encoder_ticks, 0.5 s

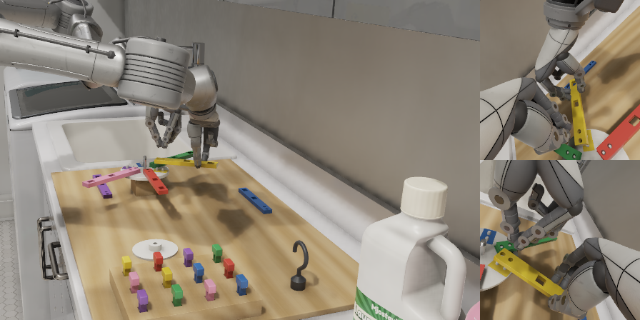R joints 71 47 -83 104 63 -39 25, 660 -45 109, 1 2 -100, 56 83 2, 17, tips 15 32 135, 25 65 135, 6 65 135, -11 47 60. L joints 78 44 -92 123 36 -71 94, 590 20 141, -1 0 -100, -97 26 1, 0, tips 17 -42 133, 25 -52 135, 6 -53 135, -11 -45 65. Torso joints 889. Base. Camera 146 -1330 541, 42 86 -30, 90 -42 4
2858,2585,1105,3235,2762,1600,2337,17,15,32,135,25,65,135,6,65,135,-11,47,60,2932,2551,1005,3443,2459,1239,3113,0,17,-42,133,25,-52,135,6,-53,135,-11,-45,65,889,0,0,2048

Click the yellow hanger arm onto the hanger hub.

2854,2586,1107,3238,2754,1600,2343,2,13,49,130,25,58,133,6,58,132,-11,46,61,2928,2550,1004,3441,2453,1241,3114,0,18,-45,133,26,-55,135,6,-53,135,-11,-45,65,889,0,0,2048
